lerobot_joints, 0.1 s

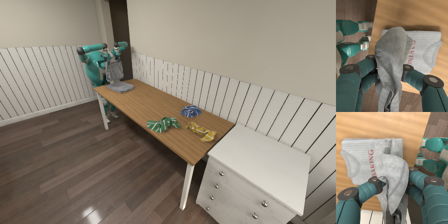R joints 116 58 -73 107 119 -97 -105, 370 -103 1161, -1 0 -100, -100 -2 1, 5, tips 0 -12 144, 12 11 145, -12 11 145. L joints 121 58 -80 106 -58 92 76, 367 89 1163, -1 -2 -100, 100 2 -1, 3, tips 0 8 143, 12 -12 146, -12 -11 146. Torso joints 486. Base. Camera 2197 -1381 1666, -44 73 -52, 84 54 5
{"right_j1.pos": 115.8, "right_j2.pos": 58.4, "right_j3.pos": -72.9, "right_j4.pos": 106.7, "right_j5.pos": 118.7, "right_j6.pos": -96.8, "right_j7.pos": -105.3, "right_grip.pos": 4, "right_thumb_x.pos": 0.0, "right_thumb_y.pos": -11.7, "right_thumb_z.pos": 143.7, "right_index_x.pos": 11.5, "right_index_y.pos": 10.7, "right_index_z.pos": 145.4, "right_middle_x.pos": -11.5, "right_middle_y.pos": 10.9, "right_middle_z.pos": 145.0, "left_j1.pos": 121.3, "left_j2.pos": 58.2, "left_j3.pos": -79.5, "left_j4.pos": 106.5, "left_j5.pos": -57.9, "left_j6.pos": 91.7, "left_j7.pos": 75.8, "left_grip.pos": 2, "left_thumb_x.pos": 0.0, "left_thumb_y.pos": 8.2, "left_thumb_z.pos": 143.3, "left_index_x.pos": 11.5, "left_index_y.pos": -11.8, "left_index_z.pos": 146.0, "left_middle_x.pos": -11.5, "left_middle_y.pos": -11.3, "left_middle_z.pos": 145.8, "t1.pos": 485.6, "forward.pos": 0.0, "left.pos": 0.0, "turn_left.pos": 0.0}

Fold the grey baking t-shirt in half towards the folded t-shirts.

{"right_j1.pos": 117.6, "right_j2.pos": 57.5, "right_j3.pos": -71.7, "right_j4.pos": 102.2, "right_j5.pos": 119.6, "right_j6.pos": -100.1, "right_j7.pos": -107.2, "right_grip.pos": 0, "right_thumb_x.pos": 0.0, "right_thumb_y.pos": 5.2, "right_thumb_z.pos": 135.1, "right_index_x.pos": 11.5, "right_index_y.pos": -1.8, "right_index_z.pos": 139.5, "right_middle_x.pos": -11.5, "right_middle_y.pos": -1.7, "right_middle_z.pos": 139.7, "left_j1.pos": 123.1, "left_j2.pos": 57.5, "left_j3.pos": -78.5, "left_j4.pos": 102.1, "left_j5.pos": -57.0, "left_j6.pos": 95.0, "left_j7.pos": 73.7, "left_grip.pos": 0, "left_thumb_x.pos": 0.0, "left_thumb_y.pos": -7.2, "left_thumb_z.pos": 134.7, "left_index_x.pos": 11.5, "left_index_y.pos": 2.5, "left_index_z.pos": 139.8, "left_middle_x.pos": -11.5, "left_middle_y.pos": 2.5, "left_middle_z.pos": 139.6, "t1.pos": 485.6, "forward.pos": 0.0, "left.pos": 0.0, "turn_left.pos": 0.0}
